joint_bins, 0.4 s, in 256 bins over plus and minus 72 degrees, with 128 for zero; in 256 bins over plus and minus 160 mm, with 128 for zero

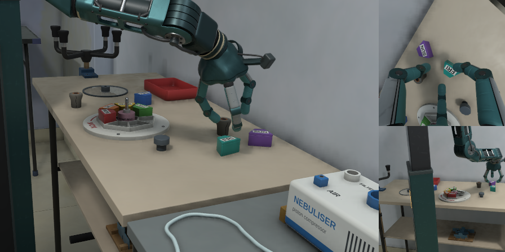R joints -31 2 78 57 -46 108, 377 297 78, 9 33 -94, -25 -91 -34, 54, tips 0 -35 152, 31 18 153, -30 17 153. Torso joints 812. Base. Camera 817 -460 338, -56 77 -31, 80 60 5

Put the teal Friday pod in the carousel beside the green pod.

128 131 112 140 134 112 87 128 130 128 126 126 128 131 127 128 128 128 128 128
